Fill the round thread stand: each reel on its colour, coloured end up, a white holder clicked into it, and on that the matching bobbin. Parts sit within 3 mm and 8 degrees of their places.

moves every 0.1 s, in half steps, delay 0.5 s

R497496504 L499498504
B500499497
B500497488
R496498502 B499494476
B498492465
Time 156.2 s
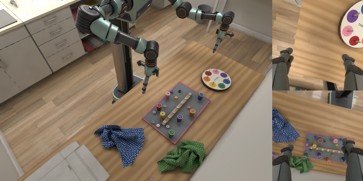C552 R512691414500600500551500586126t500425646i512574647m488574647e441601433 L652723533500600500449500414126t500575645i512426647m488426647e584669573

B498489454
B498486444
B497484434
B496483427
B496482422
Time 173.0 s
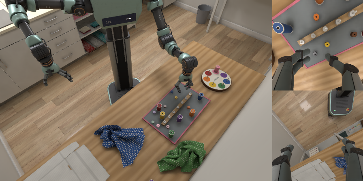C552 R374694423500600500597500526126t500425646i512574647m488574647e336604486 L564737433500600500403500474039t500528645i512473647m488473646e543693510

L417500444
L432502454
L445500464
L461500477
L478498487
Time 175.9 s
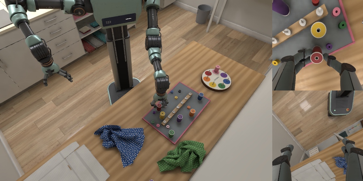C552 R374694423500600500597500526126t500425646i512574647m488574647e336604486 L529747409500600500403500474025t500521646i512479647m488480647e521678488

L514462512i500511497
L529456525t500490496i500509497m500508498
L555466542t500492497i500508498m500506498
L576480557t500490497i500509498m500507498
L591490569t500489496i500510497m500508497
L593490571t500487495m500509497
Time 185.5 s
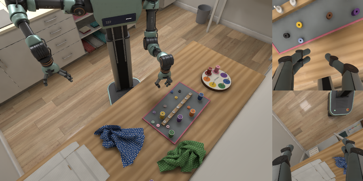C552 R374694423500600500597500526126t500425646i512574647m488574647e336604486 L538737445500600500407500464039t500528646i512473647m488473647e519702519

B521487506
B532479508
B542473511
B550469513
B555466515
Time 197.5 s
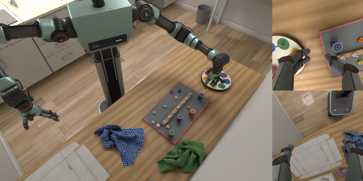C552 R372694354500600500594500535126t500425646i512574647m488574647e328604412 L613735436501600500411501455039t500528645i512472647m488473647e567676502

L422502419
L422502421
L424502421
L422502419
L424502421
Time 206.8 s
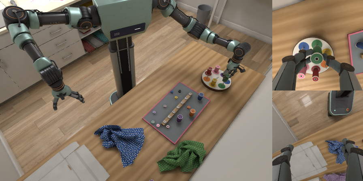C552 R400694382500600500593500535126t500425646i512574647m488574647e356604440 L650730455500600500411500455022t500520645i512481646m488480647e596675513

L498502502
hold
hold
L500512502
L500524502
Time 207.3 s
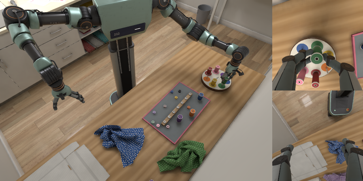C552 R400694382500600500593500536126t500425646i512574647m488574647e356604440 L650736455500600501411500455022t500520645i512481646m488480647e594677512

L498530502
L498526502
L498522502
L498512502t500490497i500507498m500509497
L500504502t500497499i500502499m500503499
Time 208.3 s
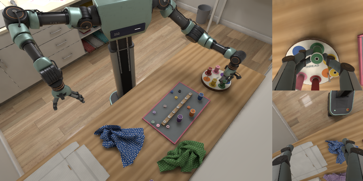C552 R400694382500600500593500536126t500425646i512574647m488574647e356604440 L650744455500600501411500455024t500521646i512480646m488480647e593678510

Lt500502500
L498496502t500504500i500497500m500497500
L498486502i500497500m500497500
L498474500i500497500
L494458499
L483452494
L461464481
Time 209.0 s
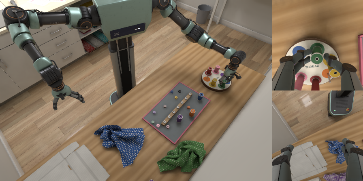C552 R400694382500600500593500535126t500425646i512574647m488574647e356604440 L650744455500600501411500455032t500525646i512476647m488475647e593678510

L436484468
L416500454
L405506447498500500500
L401508446
L399510448
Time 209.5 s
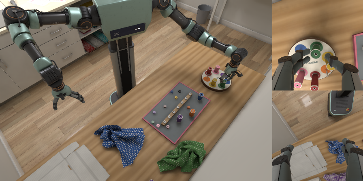C552 R400694382500600500593500536126t500425646i512574647m488574647e356604440 L648736454500600501411501455039t500528646i512473647m488473647e593678512

L405508449
L409508451
L422506457
L438504467
L459502477
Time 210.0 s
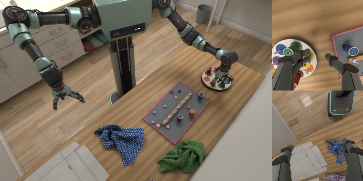C552 R400694382500600500593500535126t500425646i512574647m488574647e356604440 L626736441500600500411501455039t500528646i512473647m488473647e583688508

L476502489
L490500497
hold
hold
hold
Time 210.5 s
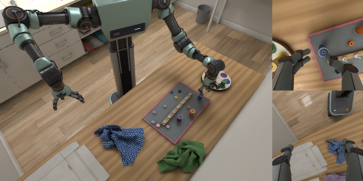C552 R400695382500600500593500536126t500425646i512574647m488574647e356604440 L606738430500600500411501455039t500528646i512473647m488473647e571694500

hold
hold
L502500502
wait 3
L500512504
L501524506
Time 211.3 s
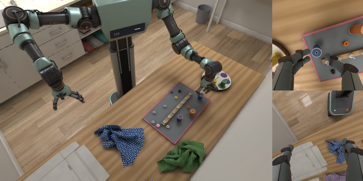C552 R400694382500600500593500535126t500425646i512574647m488574647e356604440 L604739429500600500411500455039t500528646i512473647m488473647e570694499

L499534504
L500534502t500495500i500504500m500505500
L500526502t500494500i500505500m500506500
L500516504i500505500
Lt500494500i500505500m500506500
Lt500494500i500505500m500506500
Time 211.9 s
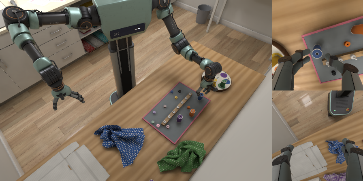C552 R400694382500600500593500536126t500425646i512574647m488574647e356604440 L604742429500600500411500455039t500528646i512473647m488473647e569695500

Lt500494500i500505500m500506500
Lt500497499i500502499m500503499
Lt500492497i500506498m500506498
L500498502t500487494i500509496m500510496
L500488502t500486494i500510497
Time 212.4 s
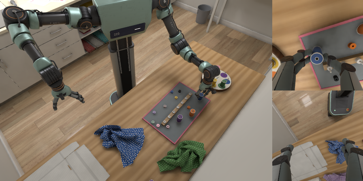C552 R400694382500600500593500536126t500425646i512574647m488574647e356604440 L604747429500600500411500455025t500521646i512479647m488480647e568695500

L505476505t500486495i500511497m500511496
L522462515
L542452527
L566448542
L581452551
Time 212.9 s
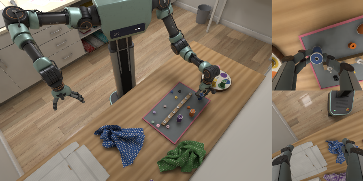C552 R400694382500600500593500535126t500425646i512574647m488574647e356604440 L604746429500600500411500455022t500519645i512479646m488481647e568695500

L587454556
L587454556
L592460557
L590470558
L592482559
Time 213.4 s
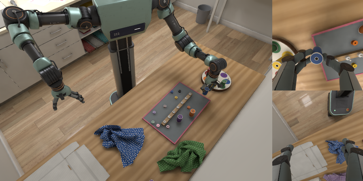C552 R400694382500600500593500536126t500425646i512574647m488574647e356604440 L618735438500600500411500455022t500519645i512479647m488481647e579690506

L594492561
L590498560
L587498556
L570500546
L555504538
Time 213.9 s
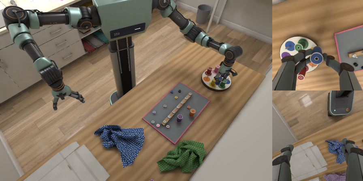C552 R400694382500600500593500535126t500425646i512574647m488574647e356604440 L639727451500600500411500455022t500519645i512479647m488481647e594678515

L535504526
L524502517
hold
hold
hold
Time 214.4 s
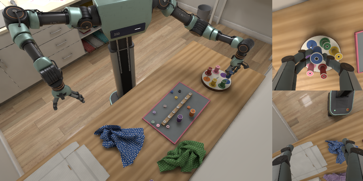C552 R400694382500600500593500535126t500425646i512574647m488574647e356604440 L659728464499600500411500455022t500519645i512479647m488481647e599670516

L498498502
hold
hold
hold
hold
L498508500498500498500
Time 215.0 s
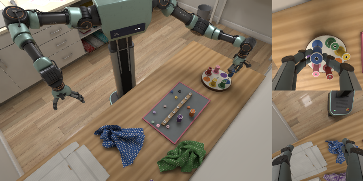C552 R400694382500600500593500536126t500425646i512574647m488574647e356604440 L663729466500600500411500455022t500519645i512479647m488481647e600669515

L498520500
L498526500500500498500
L498524502
L498524502
L498518502
L498510500
L498502502
hold
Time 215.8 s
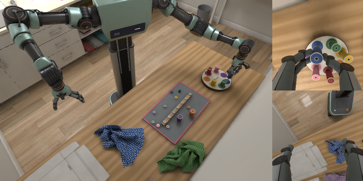C552 R400694382500600500593500535126t500425646i512574647m488574647e356604440 L663733466501600500411501455022t500519645i512479647m488481647e599671515

hold
L498510502
L498524502
L498530500
L498528500
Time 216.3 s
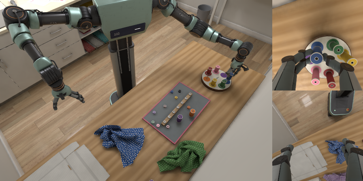C552 R400694382500600500593500536126t500425646i512574647m488574647e356604440 L663736466501600500411501455022t500519645i512479647m488481647e599671514

L498520502
L498514502t500490496i500509497m500508497
Lt500497499i500503499m500503499
Lt500501500i500499500m500499500
Lt500502500i500498500m500498500
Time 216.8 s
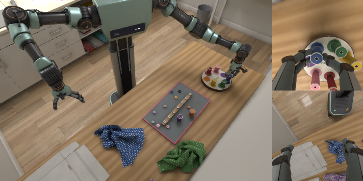C552 R400694382500600500593500535126t500425646i512574647m488574647e356604440 L663742465501600500411501455022t500519645i512479647m488481647e598672511

Lt500503500i500497500m500497500
Lt500503500i500496500m500496500
Lt500503500
Li500499500
L498496502t500504500i500498500m500496500
L498486502t500504500i500498500
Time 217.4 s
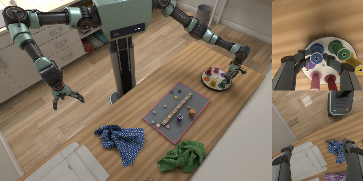C552 R400694382500600500593500536126t500425646i512574647m488574647e356604440 L663744466501600500411501455028t500523646i512477647m488478647e597672510

L498474502
L494458499
L483450490
L458462473
L434484456
L416498440
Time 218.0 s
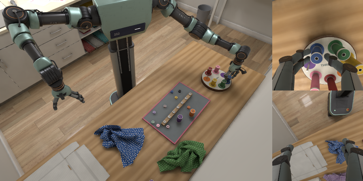C552 R400694382500600500593500536126t500425646i512574647m488574647e356604440 L663742465501600500411501455037t500528646i512473647m488473647e598672512

L411500432
L405502429
L405502431
L405502431
L407502431
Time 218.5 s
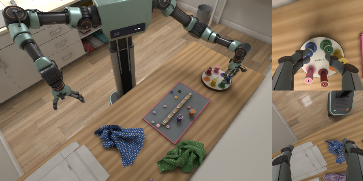C552 R400694382500600500593500535126t500425646i512574647m488574647e356604440 L653735458502600500411501455039t500529646i512473647m488473647e595676515

L407502431
L405502429500500502500
L405502429
L409502433
L407504433
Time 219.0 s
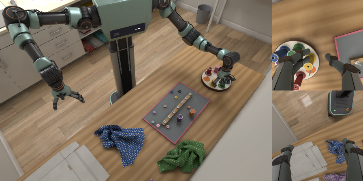C552 R400694382500600500593500536126t500425646i512574647m488574647e356604440 L629736440502600500411501455039t500529646i512473647m488473647e584686505

L407502433
L405504431
L409502431
L407502431
L407502431
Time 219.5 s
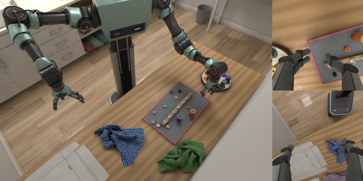C552 R400694382500600500593500536126t500425646i512574647m488574647e356604440 L605737421501600500411501455039t500529646i512473647m488473647e568691490

L411502434
L416502438498500502500
L427502446
L443500459
L463498474
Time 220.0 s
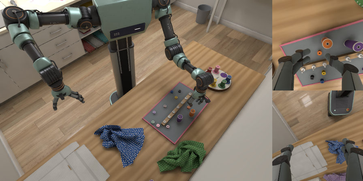C552 R400695382500600500593500536126t500425646i512574647m488574647e356604440 L579738401501600500411501455039t500529646i512473647m488473647e550689475

L476498485
L489500495
hold
hold
hold
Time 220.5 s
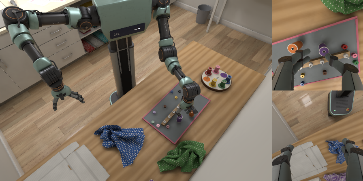C552 R400695382500600500593500536126t500425646i512574647m488574647e356604440 L561739387500600500411500455039t500529646i512473647m488473647e541681465

hold
L502498504
L504498503
hold
L502498504
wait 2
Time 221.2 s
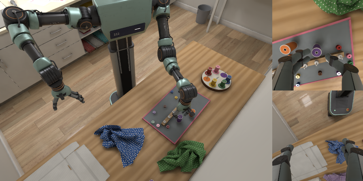C552 R400694382500600500593500535126t500425646i512574647m488574647e356604441 L560739386500600500411500455039t500529646i512473647m488473647e540680464

L500510504
L499524504
L499534504
L500534502t500495500i500505500m500505500
L500524502i500506500m500506500
L500516504t500495500
Lt500494500i500506500m500506500
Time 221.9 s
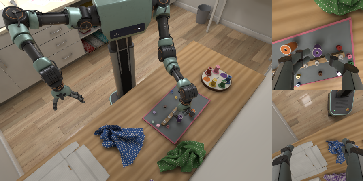C552 R400695382500600500593500535126t500425646i512574647m488574647e356604440 L560740386500600500411500455039t500529646i512473647m488473647e541681464

Lt500495500i500506500m500506500
Lt500495500i500506500m500506500
Lt500498499i500502499m500501499
Lt500493497i500505498m500504498
L500496502t500488496i500508497m500507497
